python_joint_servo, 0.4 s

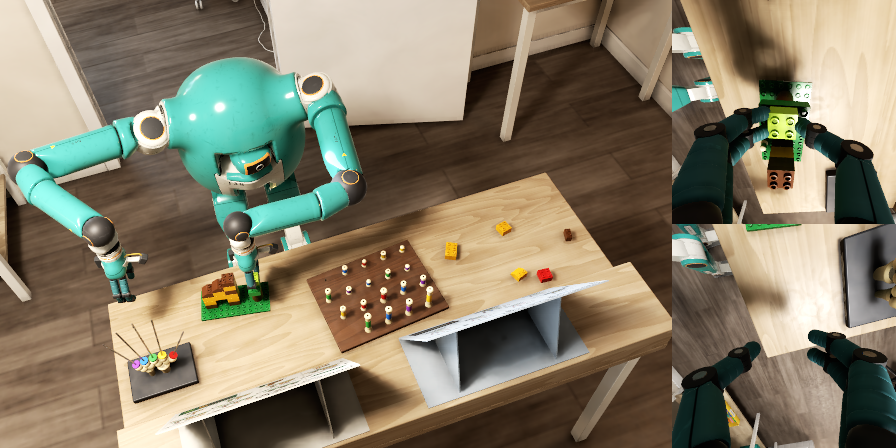R joints 80 99 -51 116 100 -87 49, 430 -369 914, 1 -1 -100, 99 -15 1, 52, tips 0 -35 145, 12 34 146, -12 34 146. L joints 105 28 -66 89 -95 96 76, 463 -54 868, -2 -1 -100, 99 -11 -2, 25, tips 0 20 143, 12 -22 146, -12 -22 146. Torso joints 403. Base. Camera 1486 24 2362, -60 10 -79, 24 97 -6
right.servo_j([1.397, 1.725, -0.898, 2.026, 1.747, -1.517, 0.851])
right.gripper.move(0.052)
right.move_thumb(0.000, -0.035, 0.145)
right.move_index(0.012, 0.034, 0.146)
right.move_middle(-0.012, 0.034, 0.146)
left.servo_j([1.835, 0.485, -1.154, 1.556, -1.661, 1.676, 1.334])
left.gripper.move(0.025)
left.move_thumb(0.000, 0.020, 0.143)
left.move_index(0.012, -0.022, 0.146)
left.move_middle(-0.012, -0.022, 0.146)
torso.move(0.403)
base.move(0.000, 0.000, 0.000)

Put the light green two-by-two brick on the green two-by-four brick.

right.servo_j([1.400, 1.728, -0.895, 2.028, 1.749, -1.519, 0.852])
right.move_thumb(0.000, -0.036, 0.145)
left.servo_j([1.845, 0.486, -1.150, 1.556, -1.649, 1.686, 1.337])
left.gripper.move(0.010)
left.move_thumb(0.000, -0.008, 0.130)
left.move_index(0.012, 0.002, 0.137)
left.move_middle(-0.012, 0.002, 0.136)
torso.move(0.402)
